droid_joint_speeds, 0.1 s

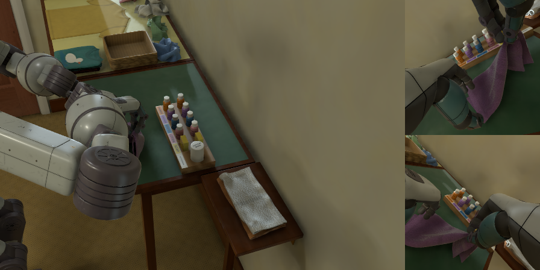R joints 106 45 -112 135 20 -68 87, 550 -27 139, 16 4 -99, 91 39 16, 0, tips 21 52 153, 30 72 156, 6 72 152. L joints 38 39 -51 137 0 -99 68, 492 107 62, 5 2 -100, -98 -18 -5, 64, tips 22 -16 153, 30 -100 154, 6 -100 154. Torso joints 490. Base. Camera 379 -1128 1134, 26 68 -68, 94 -33 3

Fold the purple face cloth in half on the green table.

[0.03, 0.00, 0.01, 0.01, 0.02, -0.02, -0.01, 1.00, 0.000, 0.000, 0.000, 0.000, 0.000, 0.000, 0.000, 0.000, 0.000, -0.01, -0.01, -0.02, -0.02, -0.04, 0.02, 0.01, 0.46, 0.000, 0.000, 0.000, 0.000, 0.000, 0.000, 0.000, 0.000, 0.000, -0.008, 0.000, 0.000, 0.00]
